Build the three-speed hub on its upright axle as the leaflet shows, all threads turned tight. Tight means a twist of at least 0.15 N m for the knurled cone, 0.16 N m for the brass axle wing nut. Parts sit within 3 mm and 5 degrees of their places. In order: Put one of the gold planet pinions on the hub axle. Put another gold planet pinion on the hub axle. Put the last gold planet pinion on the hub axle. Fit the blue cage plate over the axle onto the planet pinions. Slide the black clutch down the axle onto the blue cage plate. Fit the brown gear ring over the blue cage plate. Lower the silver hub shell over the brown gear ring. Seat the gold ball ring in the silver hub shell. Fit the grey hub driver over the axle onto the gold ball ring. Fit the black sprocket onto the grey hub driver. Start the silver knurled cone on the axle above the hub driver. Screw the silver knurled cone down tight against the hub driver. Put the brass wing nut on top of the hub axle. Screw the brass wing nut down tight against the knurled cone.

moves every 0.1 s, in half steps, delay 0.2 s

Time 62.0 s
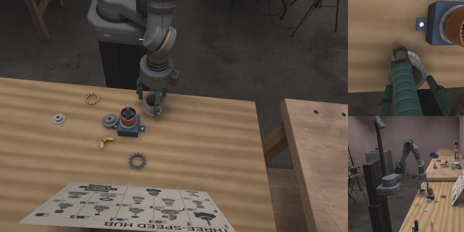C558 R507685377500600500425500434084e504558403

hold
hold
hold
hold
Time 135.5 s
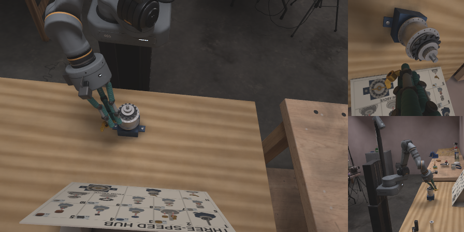C558 R478663343537586464564505577012e475556401

R511468509476498474500e462514503
R511470511476498472500e460520503
R513474513474498474500e454524506
R515474515474498474500e452526506
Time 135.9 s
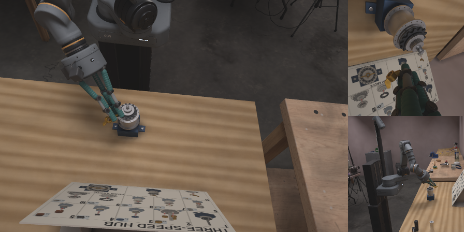C558 R480655345553566448565507575012e466558404

R515476517476498474500e450530506
R518480521476500474500e442540507
R518484523474500472500e441548511
R520488526474498474500e443556513
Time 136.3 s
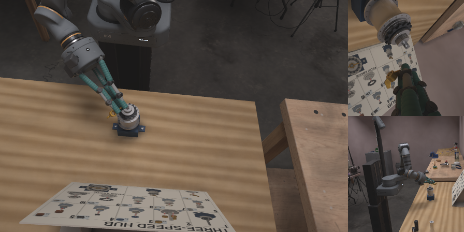C558 R483650348564544437567508574012e455564406

R520492530476498474500e443566515
R523496534476498474500
R523504536476498476500
R518516529480500481500
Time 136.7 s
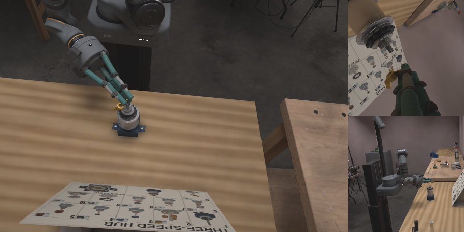C558 R487647355570518431568509572012e442578409

R514524519487500487500
R507522509
R502514504
R500508500
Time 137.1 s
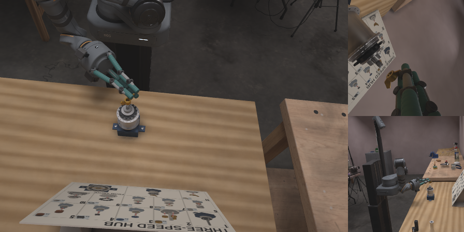C558 R490651360571500430570509571012e432592411

hold
hold
hold
R496508500504500498500
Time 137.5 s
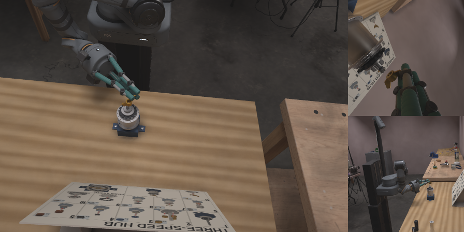C558 R490653360572500430570509571012e431594411

R492516501506500498500
R494518500
R498516500502500500500
R500514500
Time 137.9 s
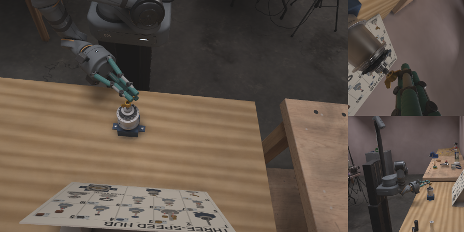C558 R489655360572501430570507571012e430596411

R500510500
hold
hold
hold
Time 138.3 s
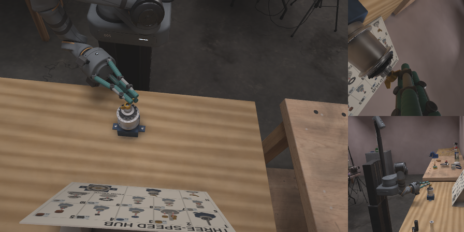C558 R489657360572501430570506571012e429598410

R500500500500500500510
hold
hold
hold
R494500506502500502500
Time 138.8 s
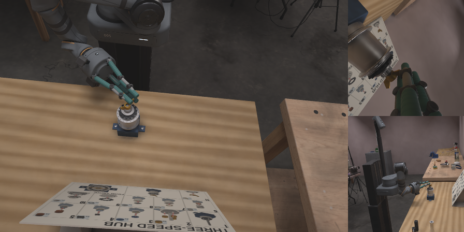C558 R489657360572501430570506571022e429598410

R481498518
R478494522509500507500
R481490518518500519500
R491486511522498526500
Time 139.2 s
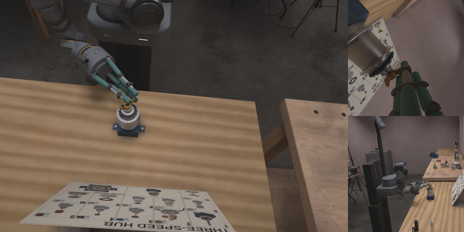C558 R487657363571503430570506571022e429594414

R496486506524498528500
R496488502526498526497
R496490500526498526497
R494492500526500528496
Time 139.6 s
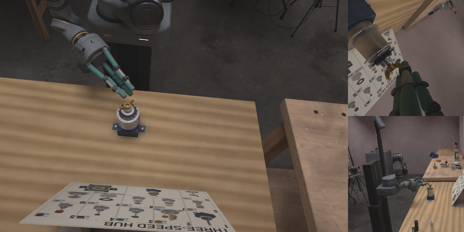C558 R485654365569529433568507573022e445572416

R496492500524500528500
R498494498524500526497
R496496494526500526500
R496498494526500528497
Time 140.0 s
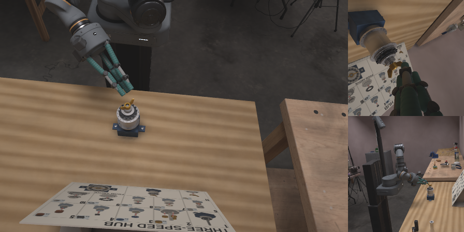C558 R484652365562551441566506574018e462561416

R496498494526498528500
R496496494526500526497
R493498493524500526500
R493498493524500528500
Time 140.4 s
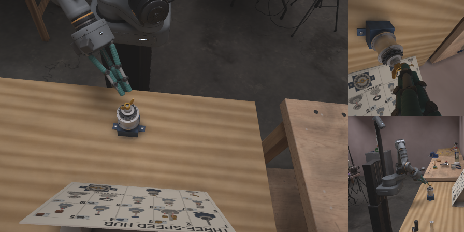C558 R483651364548576455564505576011e484553419

R495498492526500528500
R497498492526500528492
R497498492524502526500
R497500492524502526500
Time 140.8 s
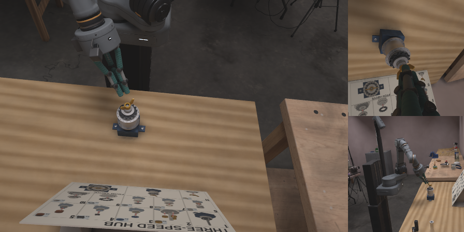C558 R482651362531591472563503578007e492552421

R498504494526500528500
R500506494524500526500
R502508496520500522500
R502506498515500517500
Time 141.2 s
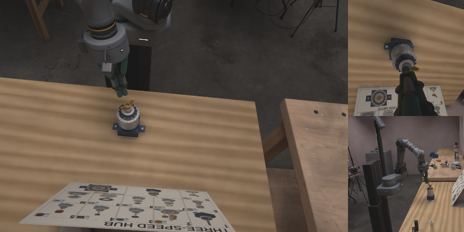C558 R482651361514598488563501578002e494553418

R500504500509500511500
R500502500
hold
hold
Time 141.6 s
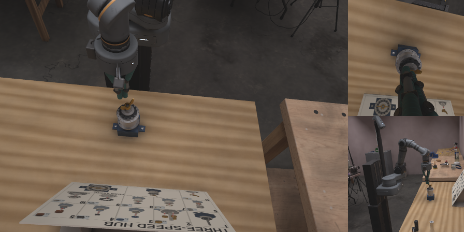C558 R482652360500600500563500578002e496555412

R500512500
R498524500
R498524500
R502516500500500500500
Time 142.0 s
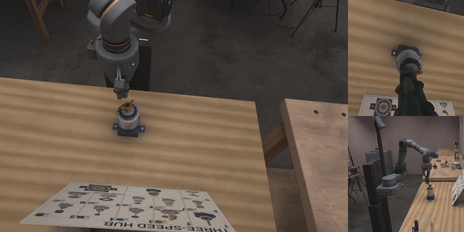C558 R482654360500600500563500578002e495555411

R521508508500494500500
R539502513500488500500
R548500500500486500500
R545500480500484500500
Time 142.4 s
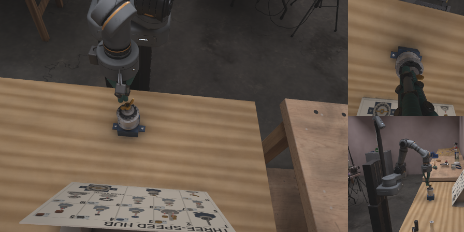C558 R483657361500600500561500579002e496555411

R531502461500484500500
R516502451500486498500
R492500448500486498500
R468500456498484498500
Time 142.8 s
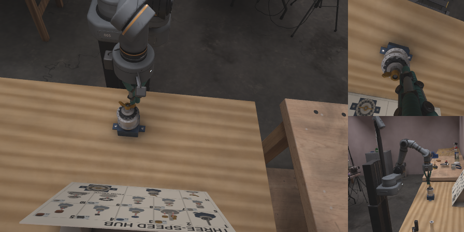C558 R492657357499600501551500586002e499557407

R454500476498484500500
R448500496498486500500e482504499
R453500520498486500500
R463500539500486500500
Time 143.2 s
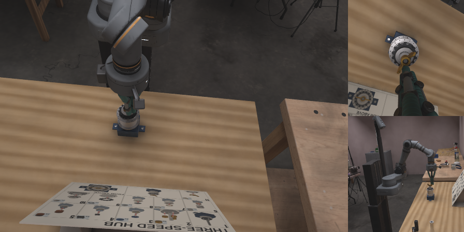C558 R488657349500600501542499591002e496558402

R484500549500484502500
R504500554502484502500
R530500546504484502500
R546500528504486500500
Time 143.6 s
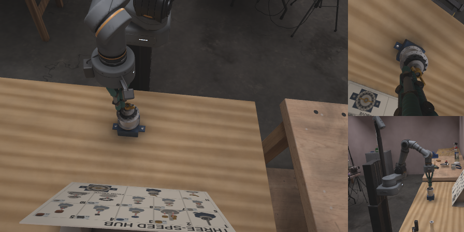C558 R480657356500600498531502595002e495556409

R553502506502486500500
R549502482502484500500
R535500463500484498500
R518500450500484498500
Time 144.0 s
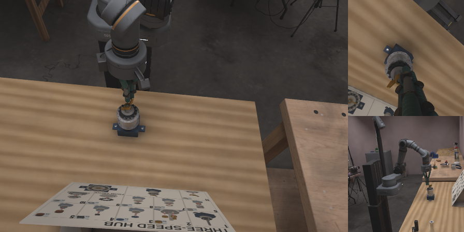C558 R488657361499600500522500598002e498555412

R492502450498486498500
R472502456498486498500
R458500471498484498500
R449500492498484500500
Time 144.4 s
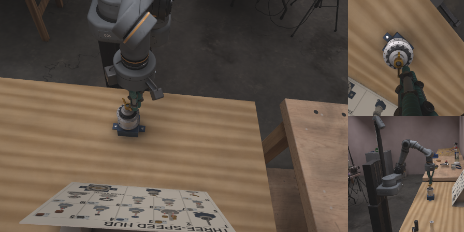C558 R491657352500600501509499600002e497558403

R449500516498486502500
R461500537500486502500
R482500552502486500500
R504500554502484500500
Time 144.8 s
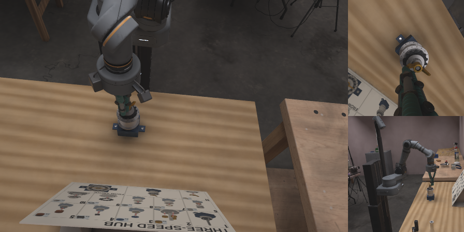C558 R483658350500600499499501600002e494557403

R528500546502484502500
R545500531502486502500
R551502508502486500500
R549502486502484498500
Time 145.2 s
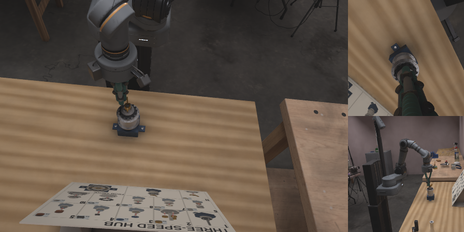C558 R484657361500600499486501599002e496555412

R537500465500484498500
R520500452500486500500
R494500450500486500500
R474502456498484498500
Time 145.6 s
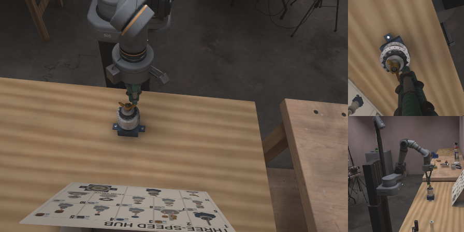C558 R493658357500600500475500597002e498556407

R455500469496484498500
R447500490498486500500
R449500514500486500500
R463500533500486500500
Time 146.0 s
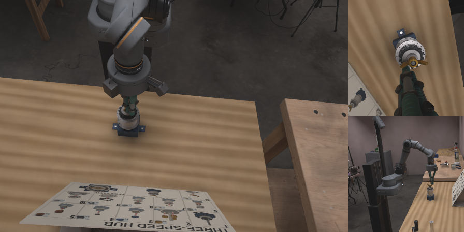C558 R487658349500600500465500594002e494557402

R480500548500484502500
R500500554502484500500
R524500548502486500500
R541500533502486500500
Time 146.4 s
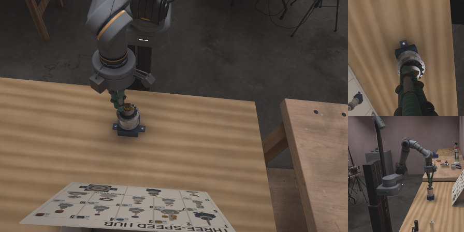C558 R481658356500600499454501589002e493555408

R549502510502484500500
R549502488502484500500
R539500467502486500500
R524500452500486500500
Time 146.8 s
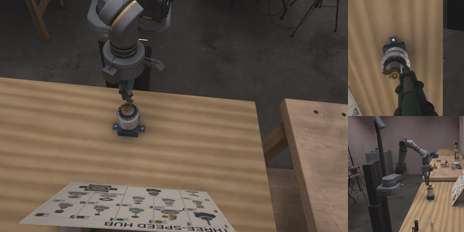C558 R488658361500600500445500583002e497555411

R498500450498484500500
R476500454498484498500
R457500467498486498500
R449502486498486500500
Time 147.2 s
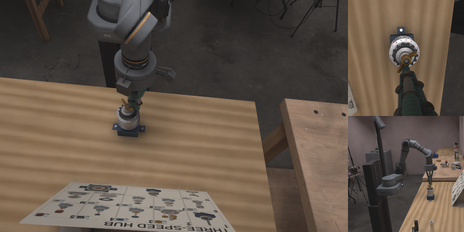C558 R492658353499600501436499577002e496557403

R451500512498484500500
R459500533500484500500
R476500548500486502500
R494498551502486502510
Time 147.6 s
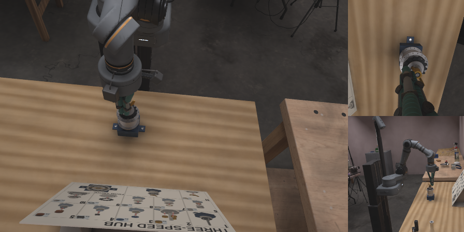C558 R484658350500600500429501570002e493556402

R507486534502492500505
R509474511502496500517
R511478493
R517492487502500500528
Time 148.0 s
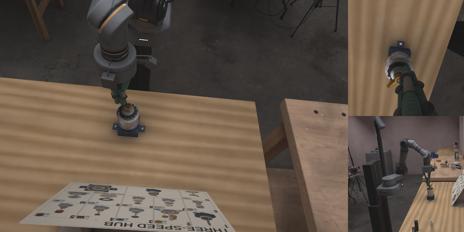C558 R481657359500600500423500563004e493554409

R521498486
R521500488500500500518
R515500491
R509500493
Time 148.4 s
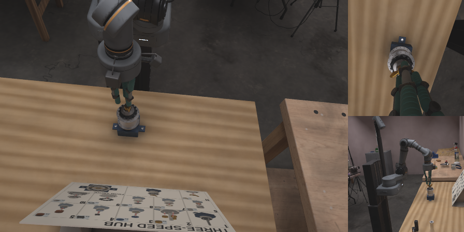C558 R485654356500600501422500563031e494554408

hold
hold
hold
R500506500500506500500
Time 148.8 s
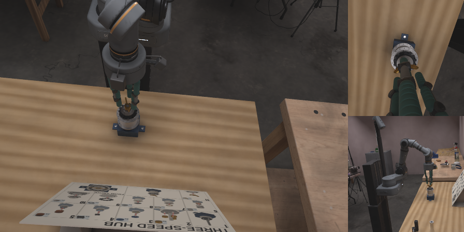C558 R487654355500600500422500563036e495555408

R500514500500510500497e506508498
R500524500
R500526502
R500520500
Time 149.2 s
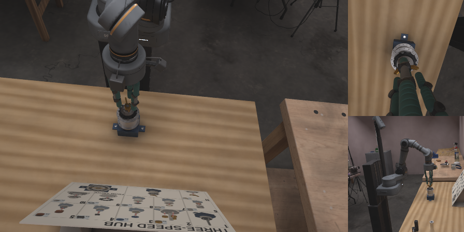C558 R487656355500600500425500566033e495556407

R500512500
hold
hold
hold
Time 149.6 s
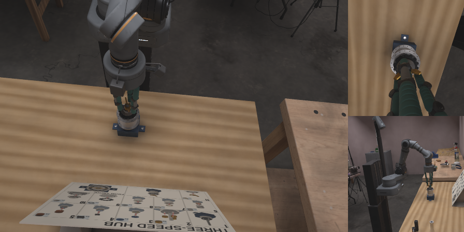C558 R487660355500600500425500566033e495556406

R500500500500502500481
hold
R500500500500500500500
hold
